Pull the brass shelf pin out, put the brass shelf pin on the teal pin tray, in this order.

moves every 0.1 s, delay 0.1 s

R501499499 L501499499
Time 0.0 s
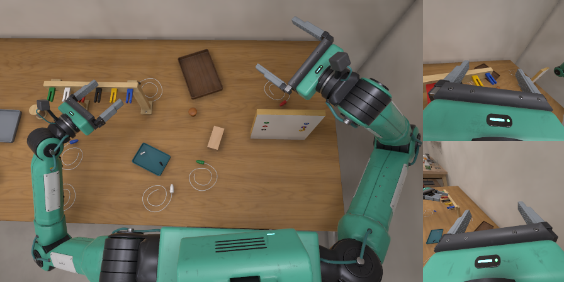C572 R532639350431515571562461568110e627704313 L421692349565511575576479438110e371745238

B498503500
B494511500
B489522500
B483533500
B478542500
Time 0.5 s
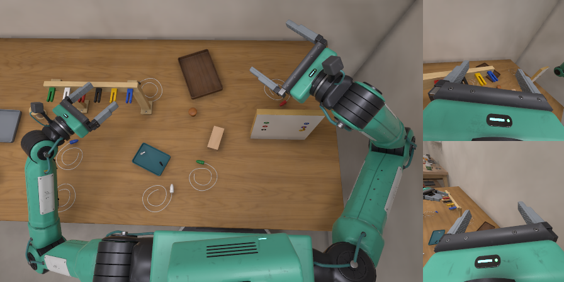C572 R527639347431515571562461568110e622703311 L416692347565512575576480438110e366745236

B474549501
B472554501
B470557500
B470557500
B471555501
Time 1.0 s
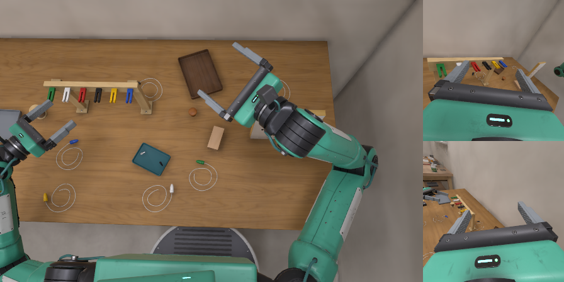C572 R497639333431515571562461568110e595703298 L386692332565511575576479438110e339745223

B473552501
B476546500
B481537500
B486527501
B491517500
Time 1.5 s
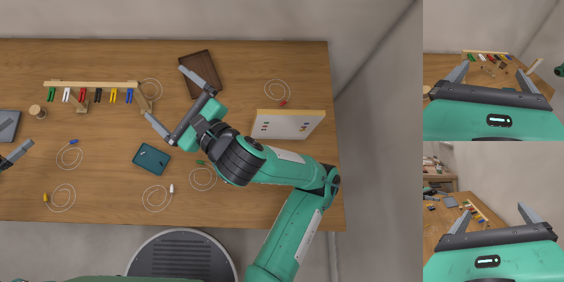C572 R472639321431515571562461568110e569704285 L361692320565511576576479438110e313745210

hold
hold
hold
hold
hold
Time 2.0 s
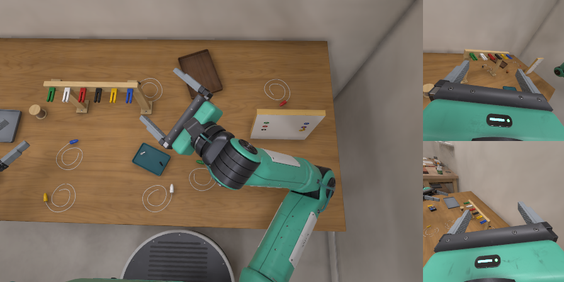C572 R470639320431515571562461568110e565704283 L359692319565511576576479438110e309745208

R505502498499501500500 L500499498
R514507499498503501493
R526514499496505501500
R536519499495507501492
R543523499494509501500
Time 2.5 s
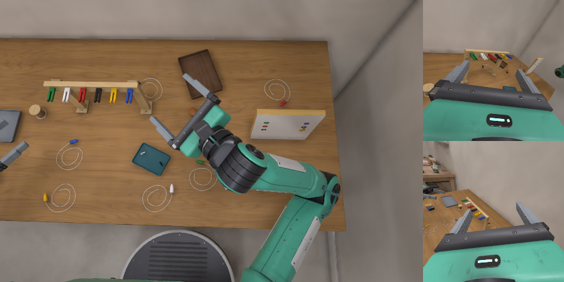C572 R477643320435517574566464566095e568706280 L359692319565511576576479438110e309745208

R546526499492511502493
R548528499492511502500
R548528499492511502493
R548528499492511501500
R548528499492511501493
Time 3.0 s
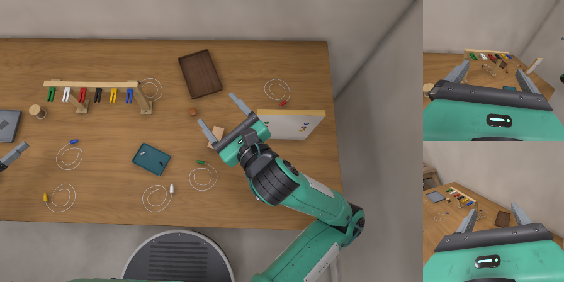C572 R502658320449526582579475556081e585714260 L359692319565511576576479438110e309745208

R548528498492510501500
R548528498492510502493e519510454
R548528498492511502500e515509457
R547528498492511501493e513507458
R548528498492511501500e509508461
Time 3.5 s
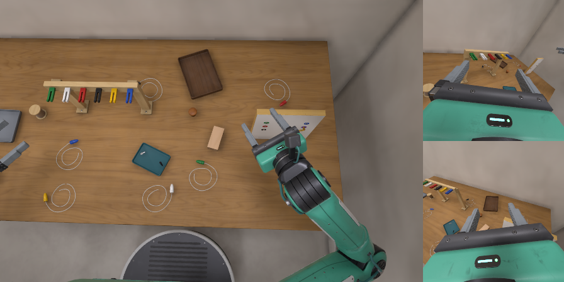C572 R528673319465537586589485543060e597719235 L359692319565511576576479438110e309745208

R548528499492511501492e504511466
R548529499492511501500
R547530498492512502493
R545532498491512502500
R543534500491512501492
